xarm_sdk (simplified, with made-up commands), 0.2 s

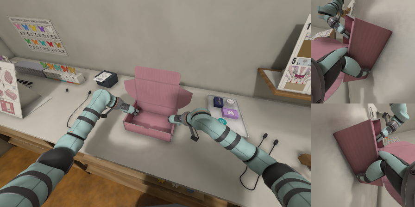R 527 -139 842, 45 -13 -88, 36 93 5, 8, tips 9 26 104, 14 45 106, 3 47 104. L 608 83 842, 43 -19 -88, 33 94 -4, 9, tips 12 -27 105, 18 -48 105, 4 -49 104. Base. Camera 148 -7 1369, 71 -6 -70, -7 -100 1
right.set_servo_cartesian([526.8, -139.3, 842.0, 176.8, 27.9, 157.5])
right.set_gripper_position(86)
right.move_thumb(9.2, 25.5, 103.8)
right.move_index(13.8, 45.4, 106.0)
right.move_middle(3.0, 47.2, 104.4)
left.set_servo_cartesian([608.2, 82.6, 841.5, -177.1, 28.0, 162.2])
left.set_gripper_position(92)
left.move_thumb(11.8, -27.5, 104.5)
left.move_index(17.8, -48.3, 105.0)
left.move_middle(3.6, -49.2, 104.1)
base.move(0.0, 0.0, 0.0)

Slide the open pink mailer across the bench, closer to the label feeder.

right.set_servo_cartesian([525.8, -139.9, 851.1, 176.5, 27.0, 157.6])
right.set_gripper_position(180)
right.move_thumb(9.7, 20.1, 103.8)
right.move_index(13.2, 54.9, 105.0)
right.move_middle(3.0, 53.2, 104.4)
left.set_servo_cartesian([607.2, 83.8, 850.3, -176.8, 26.7, 162.1])
left.set_gripper_position(171)
left.move_thumb(11.7, -22.5, 104.5)
left.move_index(17.8, -55.4, 105.0)
left.move_middle(3.6, -55.3, 104.1)
